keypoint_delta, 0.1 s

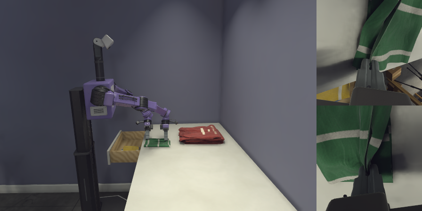R 42 624 1608, -1 97 -23, 2 23 97, 5. L -111 626 1647, -1 79 -62, -2 -62 -79, 2. Base. Camera 1456, -1 21 98, 100 3 0

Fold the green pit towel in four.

R501500500501501503501499494 L499501500499498498499503505
